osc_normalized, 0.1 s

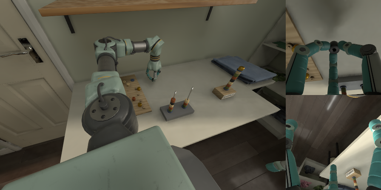R 450 -34 227, 0 0 -100, 0 100 0, 142, tips 0 -82 147, 71 41 147, -71 41 147. L 363 627 70, 0 0 -100, 97 26 0, 17, tips 0 19 145, 14 -8 144, -13 -8 145. Base. Head 67 46. Camera 55 78 550, 27 64 -72, 92 -38 0

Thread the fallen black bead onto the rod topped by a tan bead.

[0.000, 0.000, 0.000, 0.000, 0.000, 0.000, -1.00, 0.000, 0.000, 0.000, 0.000, 0.000, 0.000, 0.000, 0.000, 0.000, 0.034, -0.120, 0.070, 0.000, 0.000, 0.000, 0.96, 0.000, 0.000, 0.000, 0.000, 0.000, 0.000, 0.000, 0.000, 0.000, 0.000, 0.000, 0.000, 0.000, 0.000]
